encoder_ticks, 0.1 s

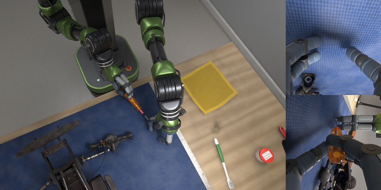R joints -20 2 118 -13 -89 -8, 610 -65 49, 91 25 -34, 24 35 91, 1, tips 0 -11 144, 12 -1 143, -12 17 145. L joints -18 48 54 -5 -55 -153, 791 -25 23, 10 -25 -96, 99 7 8, 36, tips 0 28 146, 12 -25 147, -12 -26 147. Torso joints 546. Camera 847 -165 722, -30 21 -93, 44 90 6
1817,2065,3396,1903,1032,1960,1,0,-11,144,12,-1,143,-12,17,145,1849,2592,2663,1990,1420,310,36,0,28,146,12,-25,147,-12,-26,147,546

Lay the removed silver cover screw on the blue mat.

1818,2051,3407,1905,1048,1965,0,0,7,135,12,5,146,-12,-17,126,1849,2590,2664,1990,1422,311,38,0,27,146,12,-29,148,-12,-26,147,546
